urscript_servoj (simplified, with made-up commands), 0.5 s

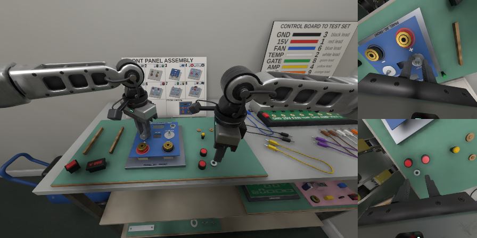R joints 96 43 -88 122 -83 93 5, 352 -132 80, 0 0 -100, 96 -27 0, 39. L joints 102 31 -98 98 -80 87 -152, 448 107 78, 0 0 -100, 60 80 0, 25. Torso joints 330. Base. Camera 127 -4 377, 80 -4 -60, -4 -100 0
right: servoj([1.6831, 0.7508, -1.5284, 2.1353, -1.4407, 1.6274, 0.0875])
right: rq_move(164)
left: servoj([1.7804, 0.5498, -1.7022, 1.7028, -1.3965, 1.5238, -2.6527])
left: rq_move(196)
set_torso([0.330])
set_base([0.000, 0.000, 0.0000])

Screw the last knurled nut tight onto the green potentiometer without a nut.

right: servoj([1.6841, 0.7507, -1.5278, 2.1348, -1.4396, 1.6281, 0.0873])
left: servoj([1.8124, 0.5445, -1.7439, 1.7024, -1.3745, 1.4969, -2.0622])
left: rq_move(184)
